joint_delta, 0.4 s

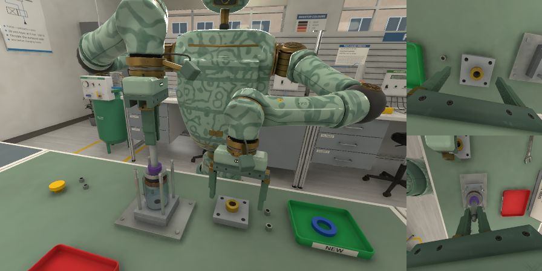R joints 96 18 -77 82 131 -128 10, 536 -72 206, 0 -1 -100, 99 17 0, 15. L joints 78 29 -82 99 103 -107 98, 490 109 52, 6 -1 -100, -9 -100 0, 104. Torso joints 289. Base. Camera 858 111 351, -91 -21 -37, -24 97 2

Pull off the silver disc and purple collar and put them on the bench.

R601486480462613459522485 L458578534618378561364459 B500500500
